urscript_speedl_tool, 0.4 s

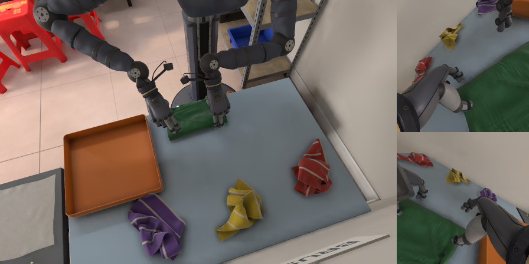R -118 763 431, 29 95 -7, 35 -18 -92, 75, tips 15 2 125, 23 92 125, 6 92 125, -10 40 66, -22 39 59. L 39 812 479, 0 100 0, -30 0 95, 58, tips 15 -10 124, 23 -84 125, 6 -84 125, -10 -41 66, -21 -39 59. Base. Camera 847, -3 89 45, 100 3 0

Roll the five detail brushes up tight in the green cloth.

speedl(in_tool([0.009, 0.000, 0.002, -0.13, 0.15, 0.18]), a=5) # right
rq_move(57) # right
set_thumb([0.000, 0.000, 0.000]) # right
set_index([0.000, 0.000, 0.000]) # right
set_middle([0.000, 0.000, 0.000]) # right
set_ring([0.000, 0.000, 0.000]) # right
set_little([0.000, 0.000, 0.000]) # right
speedl(in_tool([0.002, 0.000, 0.036, 0.01, 0.00, -0.03]), a=5) # left
rq_move(159) # left
set_thumb([0.000, -0.031, 0.000]) # left
set_index([0.001, 0.032, 0.000]) # left
set_middle([0.000, 0.031, 0.000]) # left
set_ring([0.000, 0.000, 0.000]) # left
set_little([0.000, 0.000, 0.000]) # left
set_base([0.000, 0.000, 0.000])
